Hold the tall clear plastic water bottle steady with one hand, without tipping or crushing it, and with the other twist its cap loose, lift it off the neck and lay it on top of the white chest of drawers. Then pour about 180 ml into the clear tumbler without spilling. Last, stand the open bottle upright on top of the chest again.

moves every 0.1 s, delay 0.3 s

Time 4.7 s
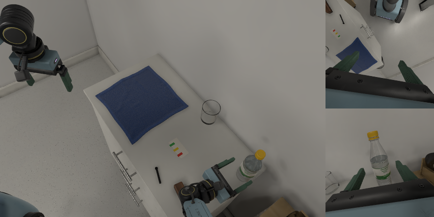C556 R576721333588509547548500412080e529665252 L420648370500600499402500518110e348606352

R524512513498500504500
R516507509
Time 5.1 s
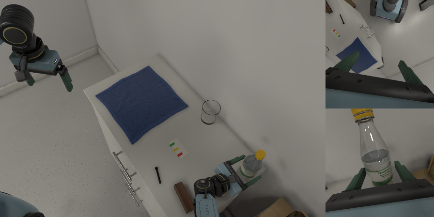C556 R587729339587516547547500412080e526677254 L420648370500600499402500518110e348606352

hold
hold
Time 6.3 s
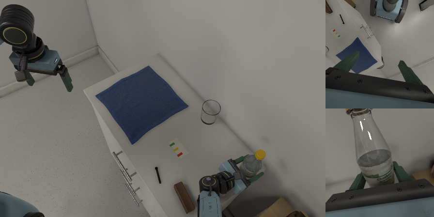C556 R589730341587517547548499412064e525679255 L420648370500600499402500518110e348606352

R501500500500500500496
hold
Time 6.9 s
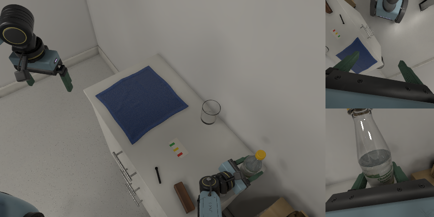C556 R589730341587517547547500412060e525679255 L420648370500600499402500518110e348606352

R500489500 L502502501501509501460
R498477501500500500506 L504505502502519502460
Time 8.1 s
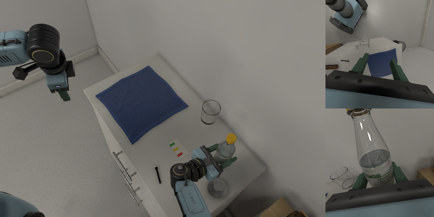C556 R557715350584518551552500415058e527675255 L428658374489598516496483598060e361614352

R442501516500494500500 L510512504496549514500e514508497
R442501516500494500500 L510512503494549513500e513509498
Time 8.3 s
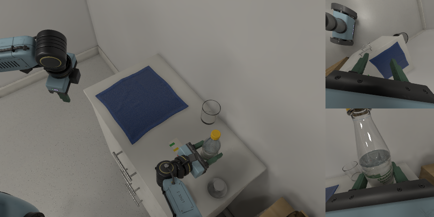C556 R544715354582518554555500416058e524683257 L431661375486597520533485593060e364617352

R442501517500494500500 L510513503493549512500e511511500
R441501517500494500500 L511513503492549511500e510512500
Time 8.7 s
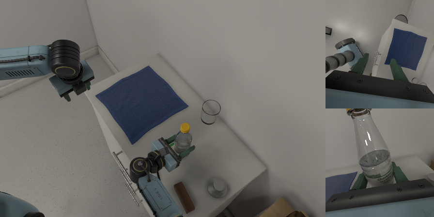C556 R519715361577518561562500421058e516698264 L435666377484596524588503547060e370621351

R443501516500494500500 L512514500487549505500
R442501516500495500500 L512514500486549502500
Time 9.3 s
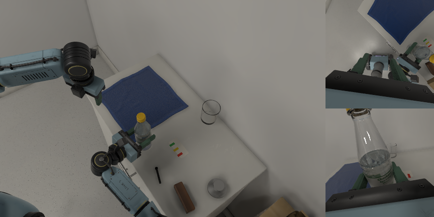C556 R482716372570517569571500429058e496715281 L443675377493599509581511442060e375631352

R452500513500497500500 L502503500497511498500e500501500
R461500510500497500500
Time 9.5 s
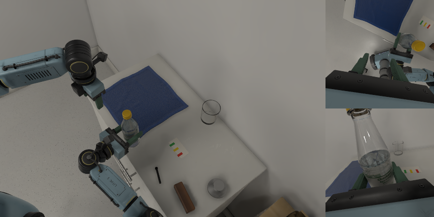C556 R470716376567517572573500432058e487719286 L445677377498600503563504423060e376634352

R472500507
R481500505e488499509 L501500499500500500500
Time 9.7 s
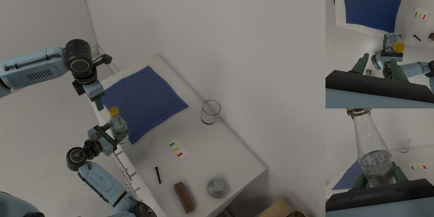C556 R459716379566517573574500433058e479721291 L446678377500600500556500417060e376634352

R490500502 L500500500
hold
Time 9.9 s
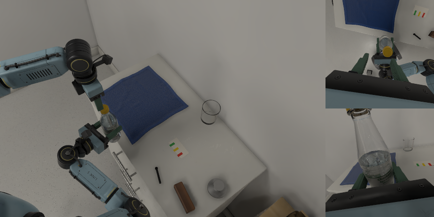C556 R453716381565517574575500434058e475722294 L446678377500600500556500417060e376634352

hold
hold
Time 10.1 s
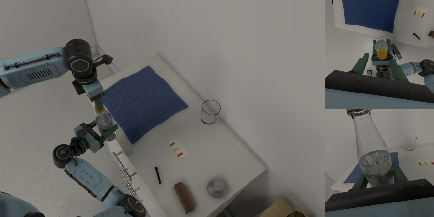C556 R450716382565517574576500435058e473721296 L446678377500600500555500417060e376634352

L501505499500500500490
L502511497
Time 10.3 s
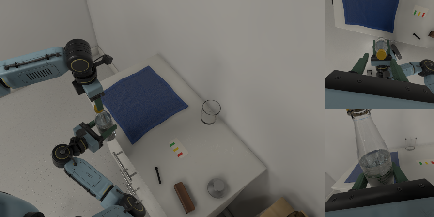C556 R450717382564517574576500435058e473721295 L446678377500600500555500417060e376634352

L502515496
L501516497
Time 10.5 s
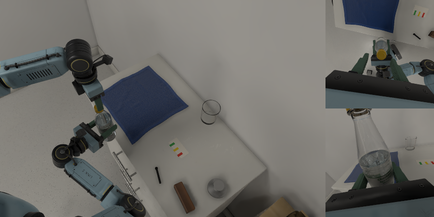C556 R450717382564517574576500435058e473721295 L446678377500600500555500417060e376634352

L500514499
L500509500
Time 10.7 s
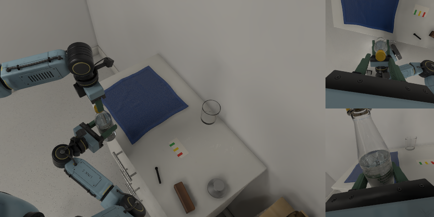C556 R450717382564517574576500435058e473721295 L446682376500600500555500417050e375636353

L500504499
R500499500
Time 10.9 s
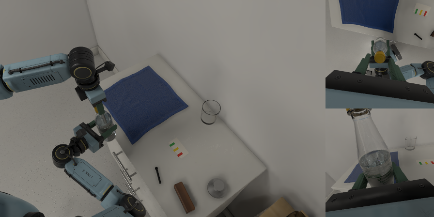C556 R450717382564517574576500435058e473721295 L446685375500600500555500417050e375638353

L500500500
hold
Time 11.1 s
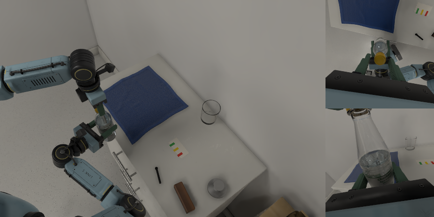C556 R450717382564517574576500435058e473721295 L447686375500600500555500417050e375638354

L500500500500500500460
L500500499500500500460
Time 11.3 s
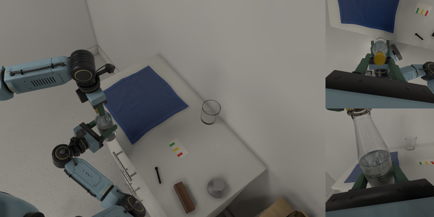C556 R450717382564517574576500435058e473721295 L446686375500600500555500417050e375638354

L500500499500500500460
L500500500500500500467
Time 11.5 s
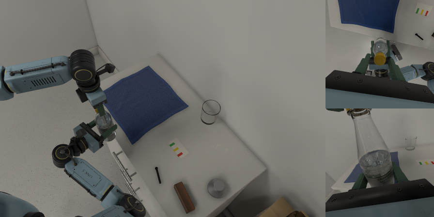C556 R450717382565517574576500435058e473721295 L447686375500600500555500417047e375638354

L500500500500499500500
L500499500500492500500
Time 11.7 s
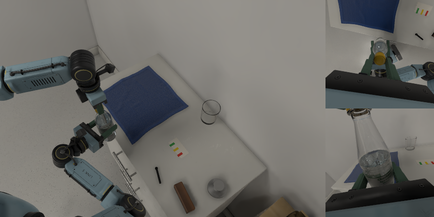C556 R450717382564517574576500435058e473721295 L446686375500600500556500417030e375638354

L500499500500484500500
L501499499500473499500
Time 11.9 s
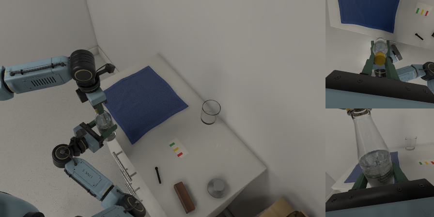C556 R450717382564517575576500435058e473721295 L447686375500600500556500417030e375638354

L500499500500464499500e499496500
L500499500500456499500
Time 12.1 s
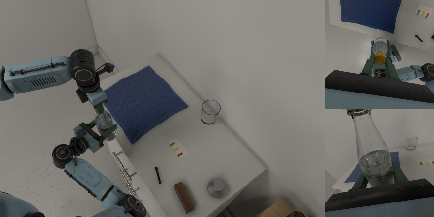C556 R450716382563517575577500436058e474721295 L446686375499600500564500423030e375638353

L500499500500450499500
L500499500501447499500
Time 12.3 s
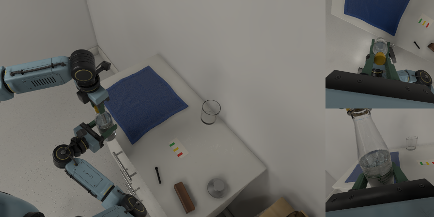C556 R450717382564517575576500435058e474721295 L447686375500600500581500442030e375638353

L500499501501447500500e500494498
L500500501500448500500
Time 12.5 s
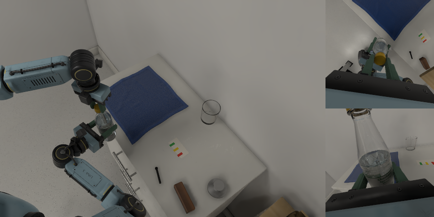C556 R450716382564517575576500435058e473722295 L447686375500600499597500475030e375638353

L500499501501448500500
L499500501501447500500
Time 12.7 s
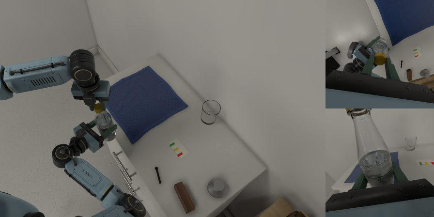C556 R450717382564517575576500435058e473722296 L447686375500600499599500514030e375637353

L499500501501447500500e500496500
L499500501501448500500
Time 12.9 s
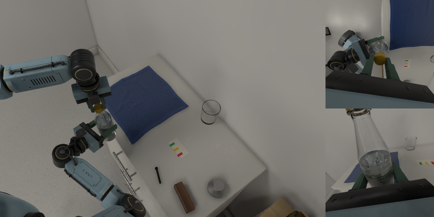C556 R450717382564517575576500435058e473722296 L447686375500600499587500550030e375636353

L499500500501448500500
L499500500501447501500e501495498
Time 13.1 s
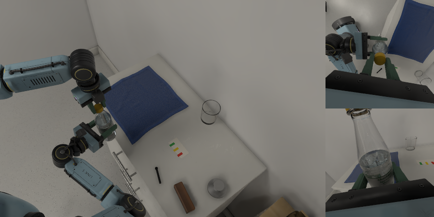C556 R450717382564517575576500435058e473722296 L447686375500600499561501579030e375636353

L499500501501447501500
L499500501501448501500
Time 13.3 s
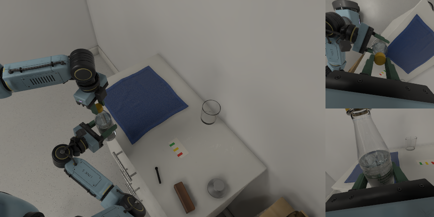C556 R450717382564517575576500435058e473721295 L447686375501600499527501596030e375636353

L499500500501448501500e502496498
L499500500501447501500
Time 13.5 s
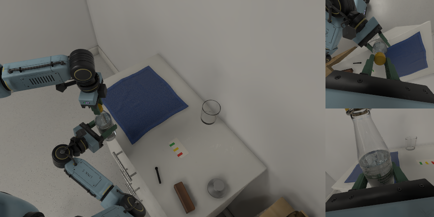C556 R450717382564517575576500435058e473721295 L447686375501600499488501599030e375634353

L499500500501447501500e502494497
L499500500500448501500
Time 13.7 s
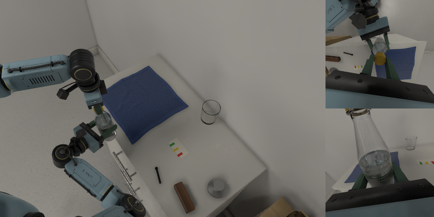C556 R450717382564517575576501435058e473722295 L447686375501600499451501587030e375634353

L499500500500448501500
L499501500500448502500e503495496
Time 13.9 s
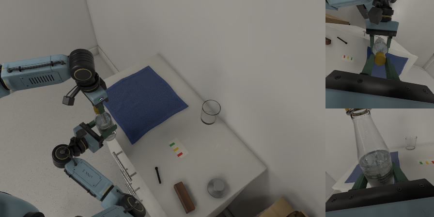C556 R450717382564517575576501435058e473722295 L447686375501600500421501562030e375633353

L499501499500448502500
L499500499500447502500
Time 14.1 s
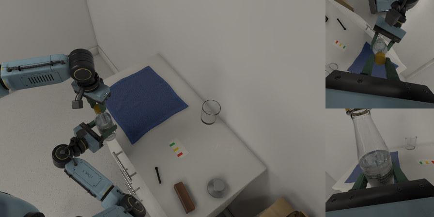C556 R450717382564517575576501435058e473722295 L447686375502600500404502528030e374632352

L499501499500447501500e503496497
L499501499500448501500
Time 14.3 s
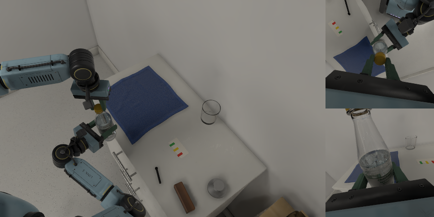C556 R450717382564517575576501435058e473721295 L447686376501600500401501489030e375631352

L499501499500448501500e504494496
L500500499500448501500
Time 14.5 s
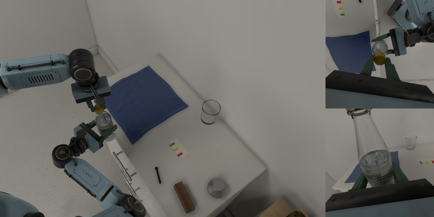C556 R450717381564517575576501435058e473722295 L447686376501600500408501461030e375631352

L500501499500450500500
L500500499500461499500
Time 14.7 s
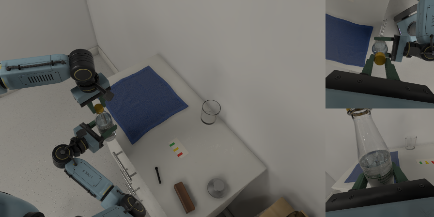C556 R450717381564517574576500435058e473722295 L447686375500600500437500423030e375629351

L500499500500475499500e501495498
L500496500500488500500
